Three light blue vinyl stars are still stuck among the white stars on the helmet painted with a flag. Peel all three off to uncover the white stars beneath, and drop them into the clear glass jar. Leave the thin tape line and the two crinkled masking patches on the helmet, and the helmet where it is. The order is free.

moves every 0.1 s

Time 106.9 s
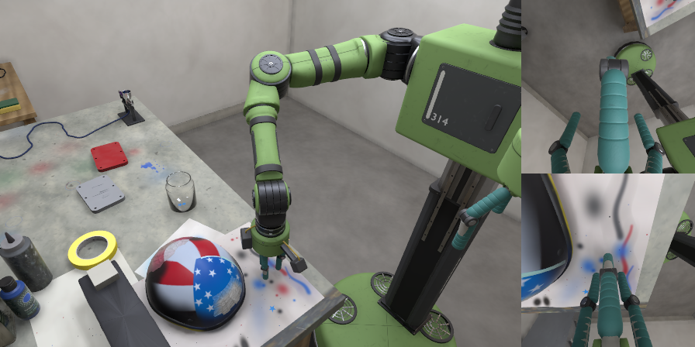C539 R505665376500600503534498594033e505572435 L573577321500600500440500580102e634541295

hold
hold
hold
R500500490500499500490
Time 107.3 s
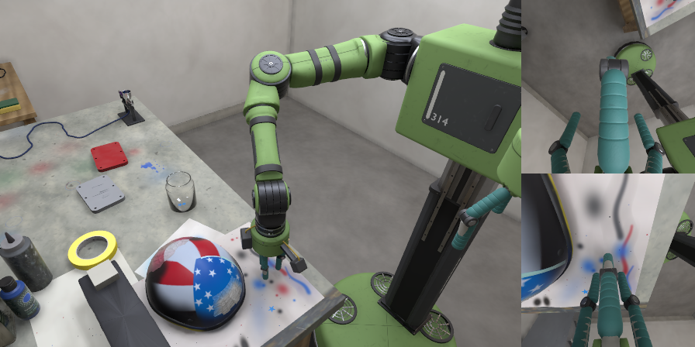C539 R505665376500600503534498594033e505572435 L573577321500600500440500580102e634541295

R501500479499499500500
R501501465
R502503456498498500500
R502504453
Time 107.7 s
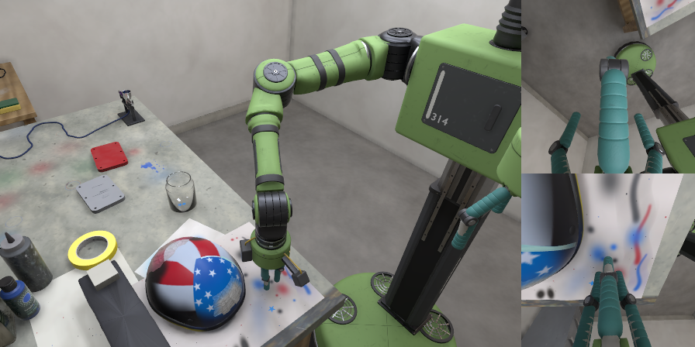C539 R505666367500600501533498594023e507574428 L573577321500600500440500580102e634541295

R502505456498498500500
R502506465
R501505473498499500500
R501504484
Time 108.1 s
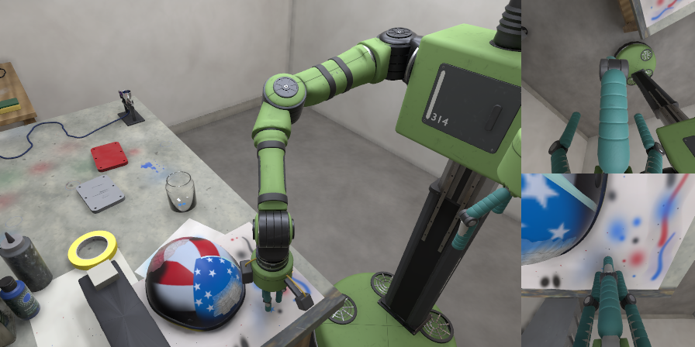C539 R505667357500600501531499595023e511578418 L573577321500600500440500580102e634541295

hold
hold
hold
R500500499
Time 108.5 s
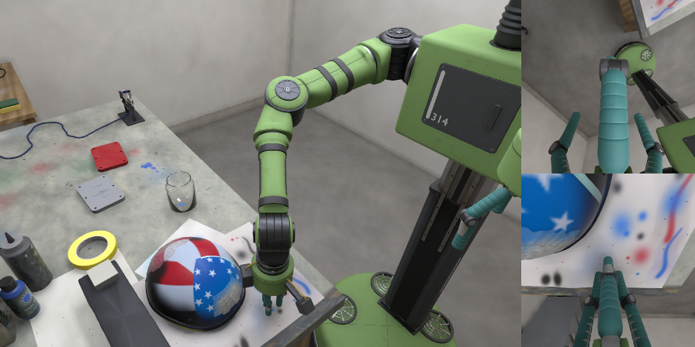C539 R505668354500600499531500595023e512579416 L573577321500600500440500580102e634541295

hold
hold
hold
hold
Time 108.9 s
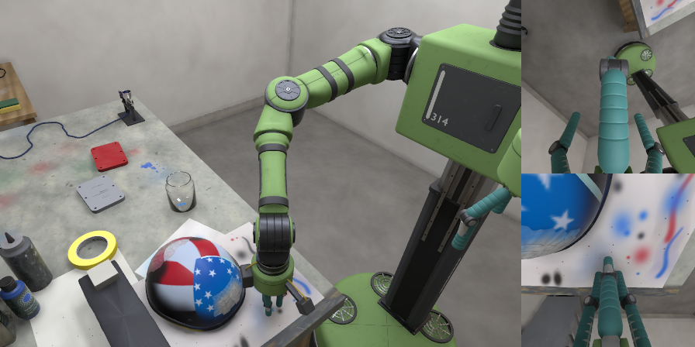C539 R505668354500600499531500595023e512579416 L573577321500600500440500580102e634541295

hold
hold
hold
hold
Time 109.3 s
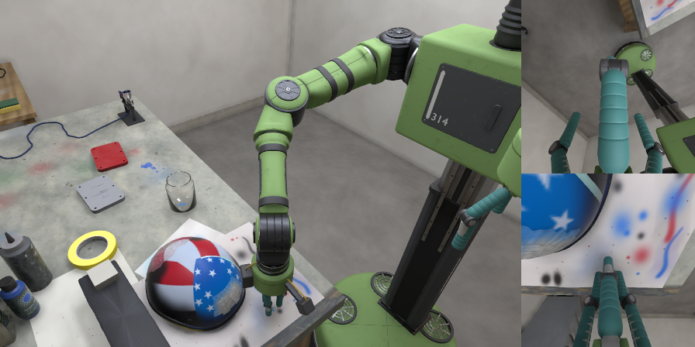C539 R505668354500600499531500595023e512579416 L573577321500600500440500580102e634541295

hold
hold
hold
hold
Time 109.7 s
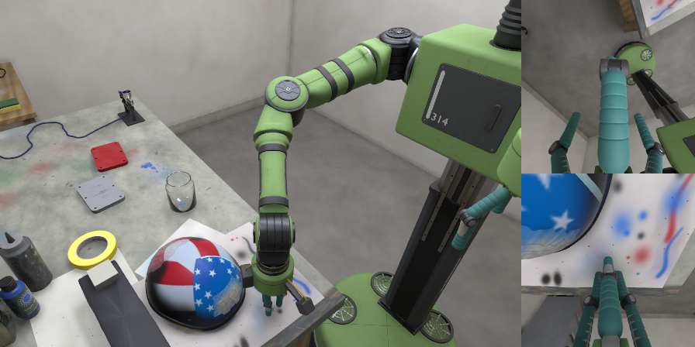C539 R505668354500600499531500595023e512579416 L573577321500600500440500580102e634541295

hold
R500503499501500500504
R501505498
R501508498501499501500
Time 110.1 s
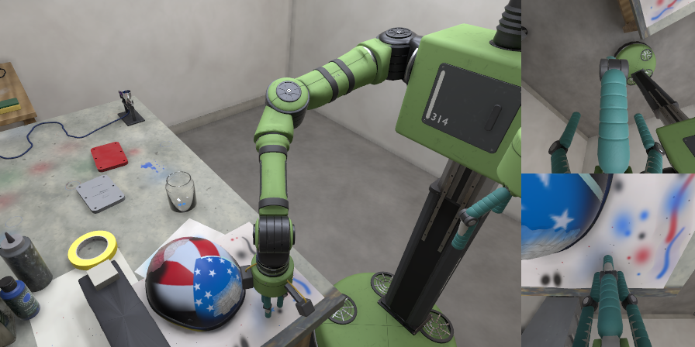C539 R505669354500600500531500595027e513579416 L573577321500600500440500580102e634541295

R501508499
hold
R500503500500500500500
R500502500
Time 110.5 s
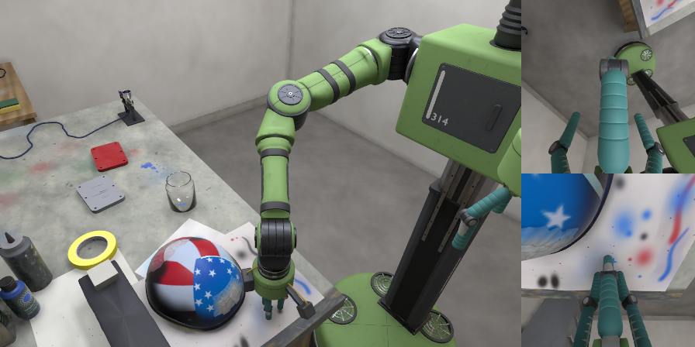C539 R506670354499600500531500595027e514580415 L573577321500600500440500580102e634541295

hold
hold
hold
hold
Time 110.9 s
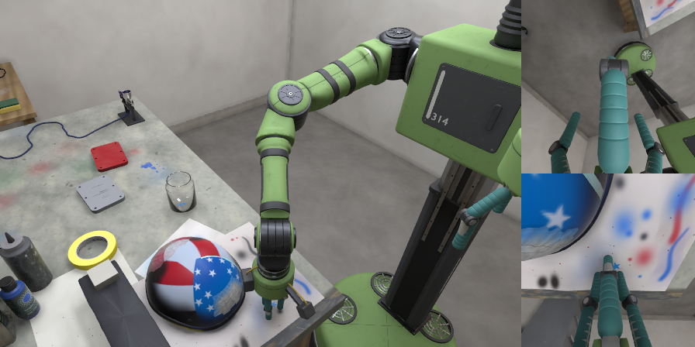C539 R506670354500600500531500595027e514581415 L573577321500600500440500580102e634541295

hold
hold
hold
hold
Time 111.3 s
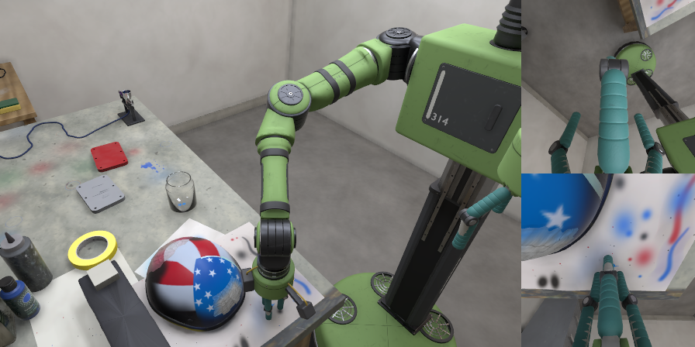C539 R506670354500600500531500595027e514581415 L573577321500600500440500580102e634541295

hold
hold
hold
hold
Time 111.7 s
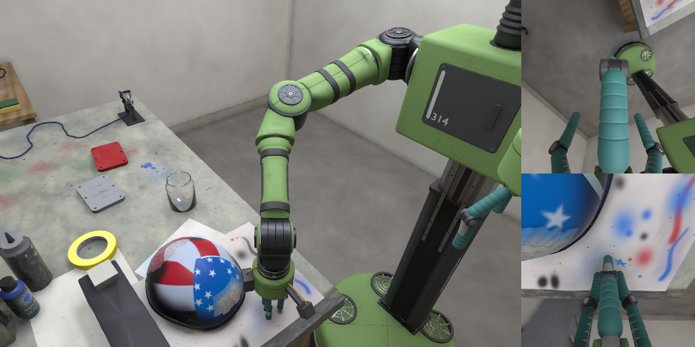C539 R506670354500600500531500595027e514581415 L573577321500600500440500580102e634541295

hold
hold
hold
hold
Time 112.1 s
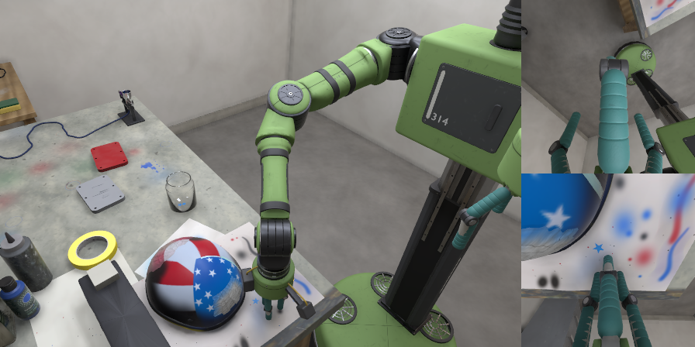C539 R506670354500600500531500595027e514581415 L573577321500600500440500580102e634541295

hold
hold
hold
hold
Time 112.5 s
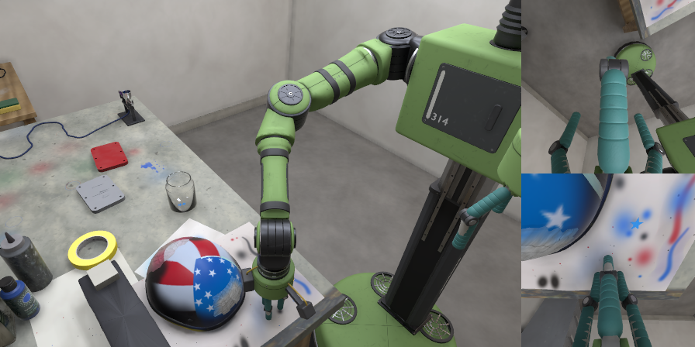C539 R506670354500600500531500595027e514581415 L573577321500600500440500580102e634541295

hold
R500490500
R500480500
R500478500
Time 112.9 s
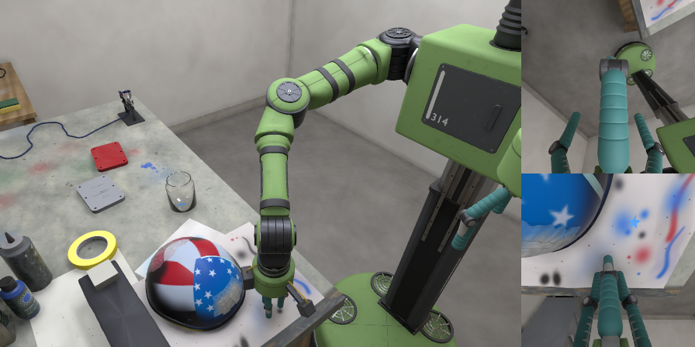C539 R506668354500600500531500595027e513579415 L573577321500600500440500580102e634541295

R500484500
hold
hold
hold
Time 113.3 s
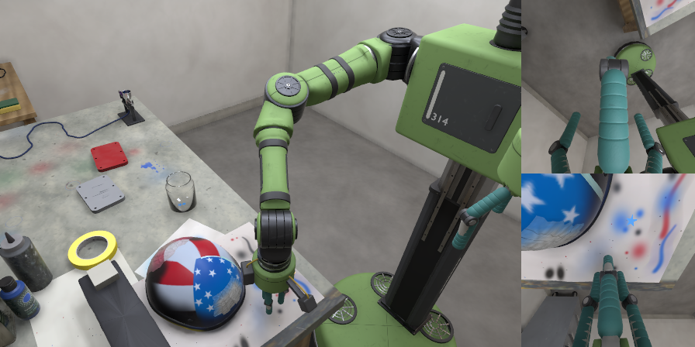C539 R506664354500600500531500595027e512577416 L573577321500600500440500580102e634541295

hold
hold
hold
hold
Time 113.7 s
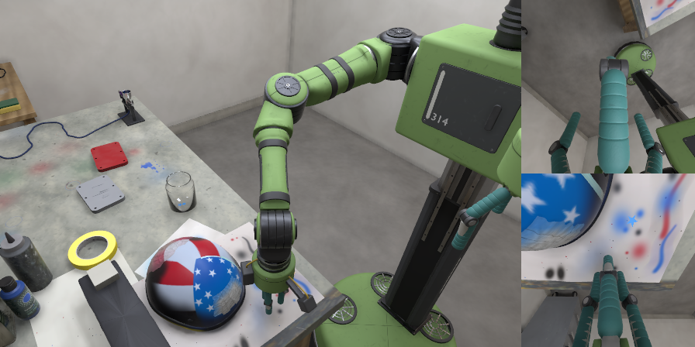C539 R506664354500600500531500595027e512577416 L573577321500600500440500580102e634541295

hold
hold
hold
hold
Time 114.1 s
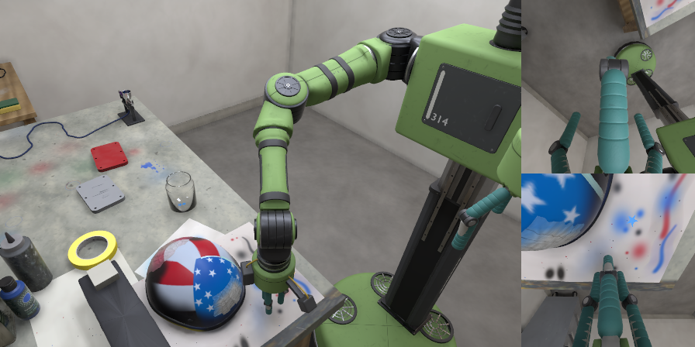C539 R506664354500600500531500595027e512577416 L573577321500600500440500580102e634541295

hold
hold
hold
R498500509
